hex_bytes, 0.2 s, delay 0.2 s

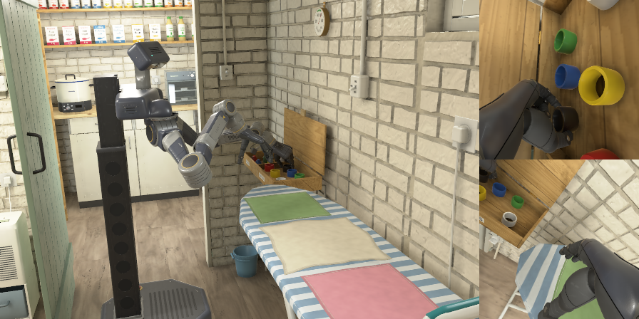R 42 474 1718, 0 100 0, 97 0 23, 96, tips 15 -12 123, 21 106 124, 4 106 125, -13 107 122, -28 104 102. L 212 626 2129, 30 86 40, -80 0 59, 26, tips 15 -18 124, 15 -73 125, 6 -44 69, -10 -40 61, -21 -40 55. Base. Camera 651, -1 26 96, 100 3 0

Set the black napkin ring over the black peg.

800800800800800800000800800800800800800800800800800800800800800800783805735800800800E338008008008008008008007FF7E28017FA7EF7FE7F87F2800800800
